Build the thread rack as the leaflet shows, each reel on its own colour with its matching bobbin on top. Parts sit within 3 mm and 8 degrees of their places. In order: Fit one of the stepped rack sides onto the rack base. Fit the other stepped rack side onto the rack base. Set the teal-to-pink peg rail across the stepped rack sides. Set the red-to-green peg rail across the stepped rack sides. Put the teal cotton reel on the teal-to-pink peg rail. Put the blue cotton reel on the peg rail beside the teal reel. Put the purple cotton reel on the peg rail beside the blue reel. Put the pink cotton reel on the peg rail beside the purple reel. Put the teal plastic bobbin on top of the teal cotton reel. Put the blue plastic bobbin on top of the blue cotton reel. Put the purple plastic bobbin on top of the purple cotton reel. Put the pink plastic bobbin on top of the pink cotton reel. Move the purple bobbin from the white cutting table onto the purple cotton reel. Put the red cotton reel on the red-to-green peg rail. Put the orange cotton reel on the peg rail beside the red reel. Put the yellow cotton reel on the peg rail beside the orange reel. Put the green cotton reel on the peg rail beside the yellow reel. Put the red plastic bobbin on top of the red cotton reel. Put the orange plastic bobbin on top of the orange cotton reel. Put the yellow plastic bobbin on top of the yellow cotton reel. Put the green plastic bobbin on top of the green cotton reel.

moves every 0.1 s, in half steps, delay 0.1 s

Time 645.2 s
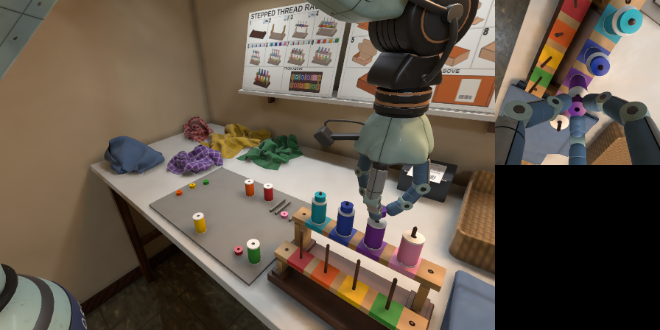C527 R547562325502600499569499572015t500484646i513508646m486508646e467466316

R500514500
R498514499
R498510499
R501508498
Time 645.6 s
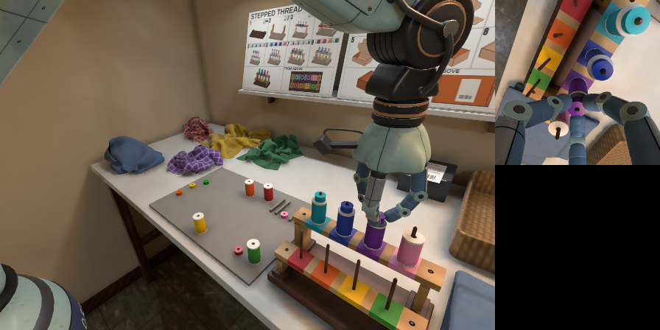C527 R547565325502600499569499572015t500484646i513508646m486508646e468467316

hold
hold
hold
R500482500
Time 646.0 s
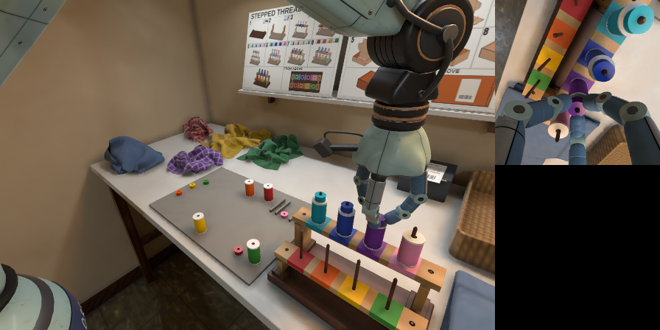C527 R547565325502600499569499572015t500484646i513508646m486508646e468467316

R500460500t500508496i492495496m509493495
R500440500501500503500
R499430502
R499440502
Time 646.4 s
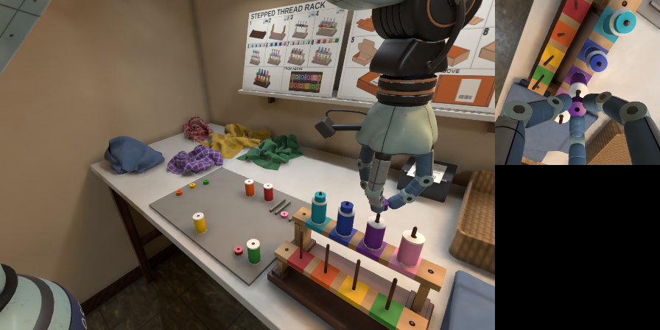C527 R547554325501600500569500572015t500484646i513508646m486508646e465464316

R500460500
R500488500
R500510500
R500512500
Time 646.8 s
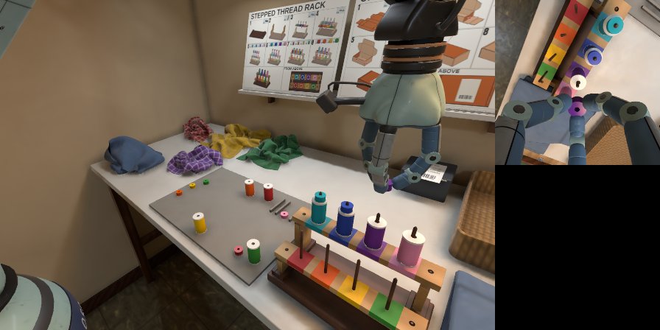C527 R547550325501600500569500572015t500484646i513508646m486508646e464463315

hold
hold
hold
B500502500
B500509500
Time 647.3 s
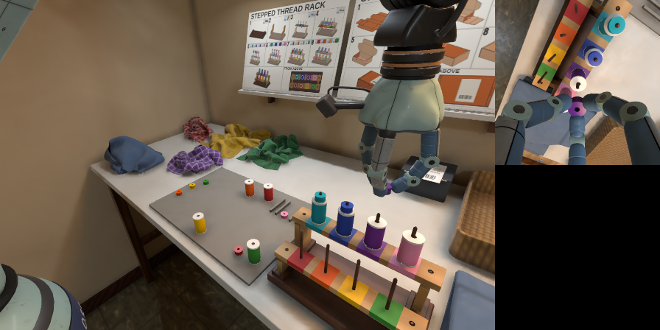C527 R547551325501600500569500572015t500484646i513508646m486508646e464463316

B500517500
R496498505500500500500 B500524500
B500527500
B499526500
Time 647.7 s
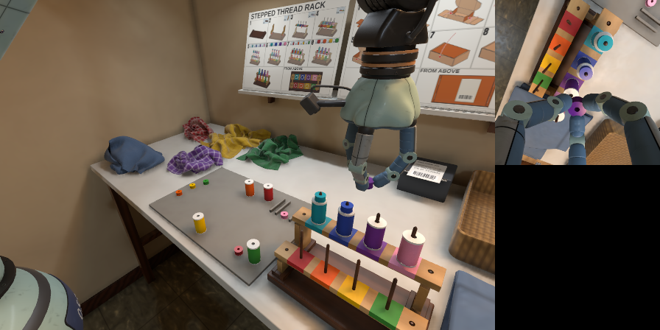C527 R540551332500600500569500572015t500484646i513508646m486508646e458463322

B499520500
B500511500
hold
hold
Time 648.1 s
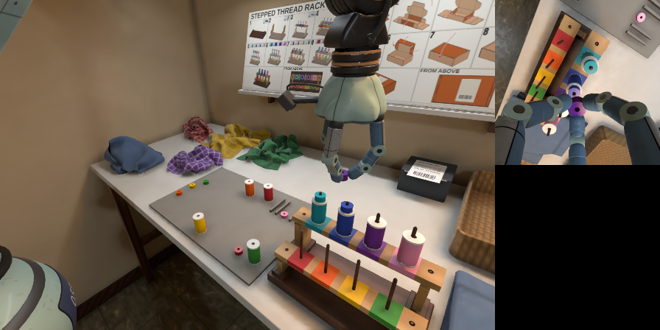C527 R536550336501600500569500572015t500484646i513508646m486508646e453463326

hold
hold
hold
hold
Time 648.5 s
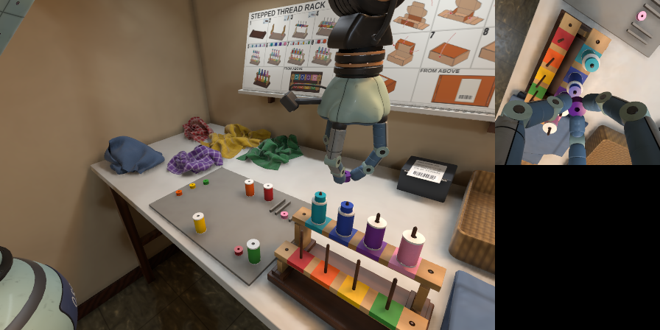C527 R536551336500600500569500572015t500484646i513508646m486508646e454463326

hold
Rt500504500i502501500m498501500
Rt500506499
Ri503501500m497501500
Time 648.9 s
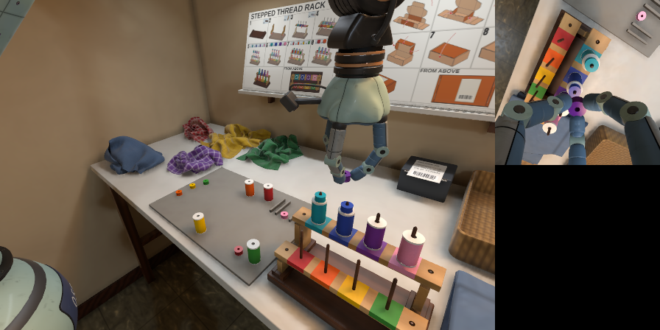C527 R536551336500600500569500572017t500485646i515509646m484509646e454463326

Ri503501499m497501499
Rm497500500
Rt500502499i502502499m497501499
Rt500502500i502502500
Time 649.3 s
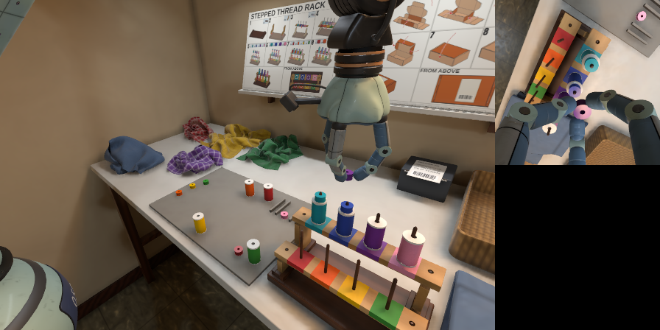C527 R536551336500600500569500572018t500490645i517510645m480510646e454463326

Ri504502501m498502500
Rt500501500i505502501m496503501
Ri505502501m496503501
Ri504503501
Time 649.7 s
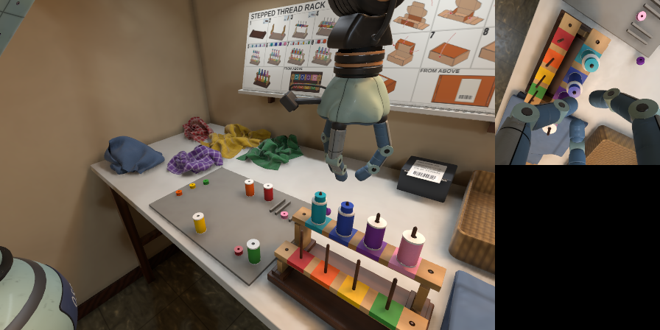C527 R536551336500600500569500572023t500492645i522512646m477513646e454463326

hold
hold
hold
R496498509i501500500
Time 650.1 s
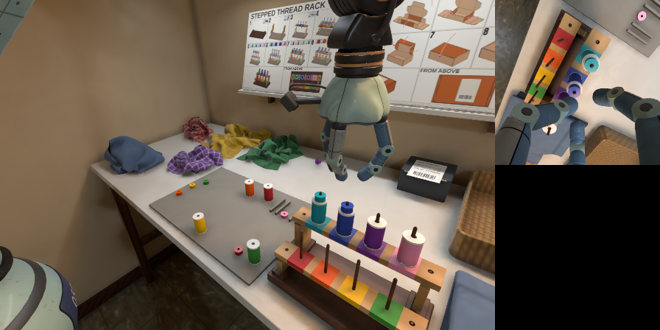C527 R536551336500600500569500572026t500492645i524514647m476514646e454463326

R491502520500504500500
R483518538503514497500
R475536555505528494500
R470550566507542490500
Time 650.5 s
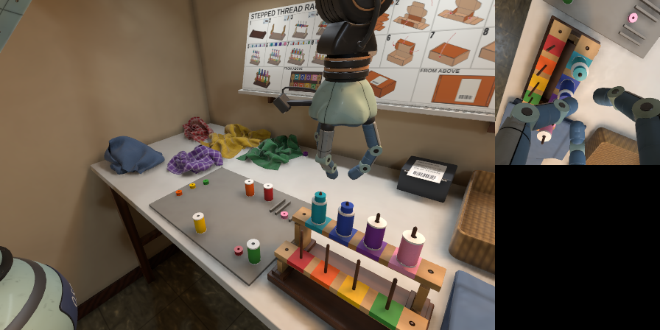C527 R533555343503600502577497564027t500492645i524514647m476514646e451461329

R468558571508552488500
R466562570507558485500
R467564568506560483500
R469564565506562483500
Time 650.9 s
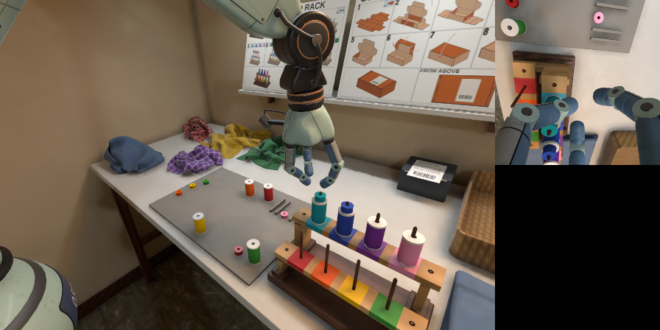C527 R526568359515599503595485527027t500492645i525514647m476514646e447459336

R469566563504562482500
R470568566500562480500
R470570566499560482500
R471572564498554484500
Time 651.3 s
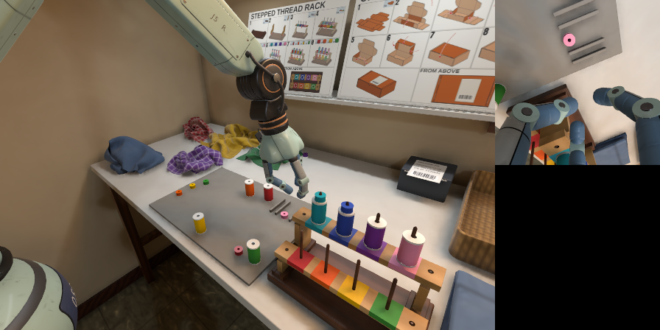C527 R520583372528596495594472483027t500492645i525514647m476514646e446464346

R476570559498546486500
R483558543498532490500
R488542526498518495500
R493522510
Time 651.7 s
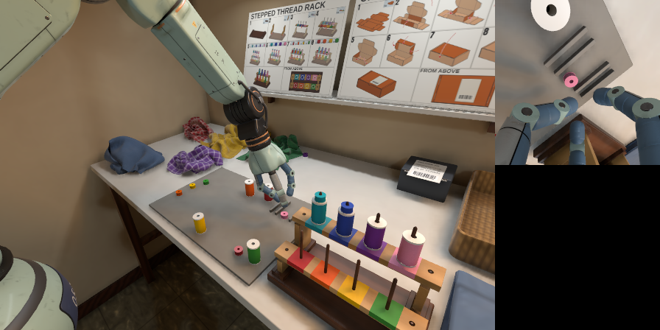C527 R516595382532594485585465461027t500492645i525514647m476514646e448473357

hold
hold
hold
hold
hold
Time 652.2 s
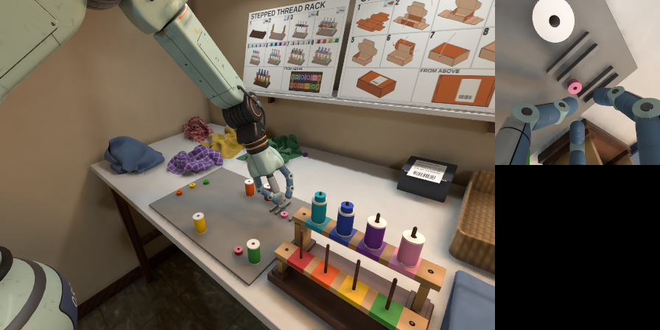C527 R515596382532594485585465461027t500492645i525514647m476514646e448473358

R502500501
hold
hold
R501500498
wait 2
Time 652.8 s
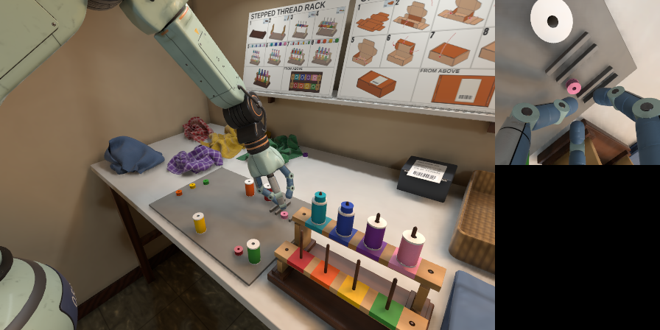C527 R516596382532594485585465461027t500492645i525514647m476514646e448473357

Rt500509495
Rt500510494
Rt500510494
Rt500509493
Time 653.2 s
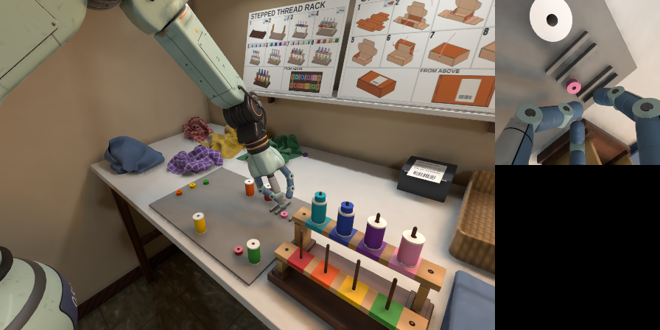C527 R516596382532594485585465461022t500501639i525514647m476514646e448473357

Rt500509493
Rt500509493
Rt500508492
Rt500507492
